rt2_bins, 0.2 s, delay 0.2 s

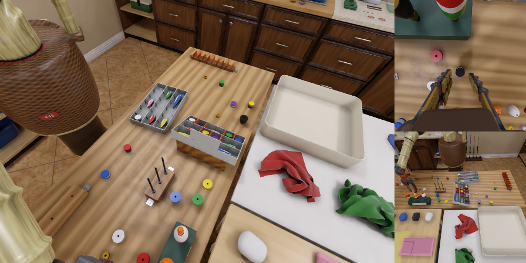R 813 88 66, 0 0 -100, 69 -72 0, 46. Base. Camera 880 292 707, -52 29 -81, 43 90 5

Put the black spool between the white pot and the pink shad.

0 129 129 120 128 128 128 165 128 128 128
